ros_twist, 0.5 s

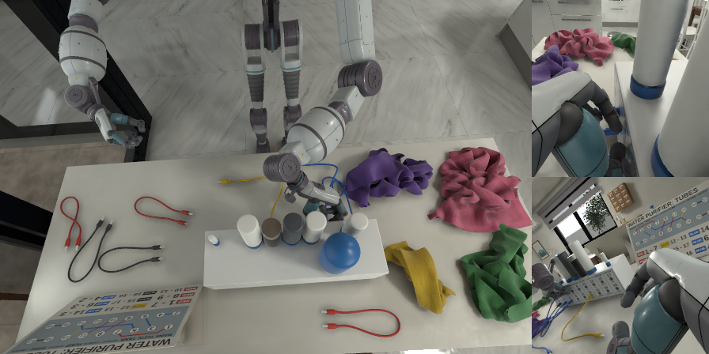R 474 -482 182, 9 90 -43, 99 -1 17, 11, tips 24 36 133, 26 81 135, 9 54 93. L 811 109 91, 54 6 -84, 13 -99 1, 6, tips 23 -39 132, 28 -76 135, 9 -54 88. Base. Camera 1049 -53 970, -43 -2 -90, 6 100 -5

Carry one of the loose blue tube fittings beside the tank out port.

right_twist: {linear: {x: 0.000, y: 0.000, z: 0.000}, angular: {x: 0.00, y: 0.00, z: 0.00}}
right_gripper: {position: 0.011}
right_thumb: {thumb_x: 0.000, thumb_y: 0.000, thumb_z: 0.000}
right_index: {index_x: 0.000, index_y: 0.000, index_z: 0.000}
right_middle: {middle_x: 0.000, middle_y: 0.000, middle_z: 0.000}
left_twist: {linear: {x: -0.034, y: -0.008, z: -0.011}, angular: {x: 0.01, y: -0.11, z: -0.19}}
left_gripper: {position: 0.011}
left_thumb: {thumb_x: 0.002, thumb_y: -0.003, thumb_z: 0.001}
left_index: {index_x: -0.003, index_y: -0.004, index_z: 0.000}
left_middle: {middle_x: 0.000, middle_y: -0.002, middle_z: 0.002}
cmd_vel: {linear: {x: 0.000, y: 0.000}, angular: {z: 0.000}}
